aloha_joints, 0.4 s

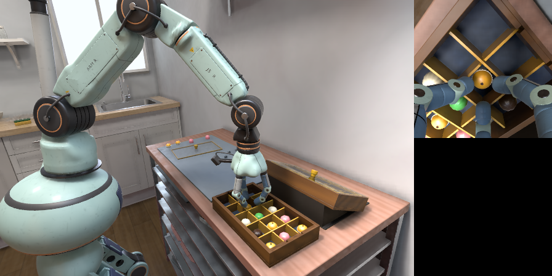R joints 41 39 98 8 39 -61, 374 -350 47, -1 0 -100, 97 23 -1, 25, tips 0 -20 146, 18 10 147, -18 11 146. Torso joints 279. Base. Camera 28 -789 425, 44 84 -32, 87 -48 -8
[0.722, 0.672, 1.703, 0.135, 0.678, -1.058, 0.18, 0.000, -0.020, 0.146, 0.018, 0.010, 0.147, -0.018, 0.011, 0.146, 0.279, 0.000, 0.000, 0.000]

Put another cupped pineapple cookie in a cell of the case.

[0.723, 0.664, 1.703, 0.134, 0.686, -1.057, 0.21, 0.000, -0.023, 0.146, 0.020, 0.011, 0.147, -0.019, 0.011, 0.146, 0.279, 0.000, 0.000, 0.000]
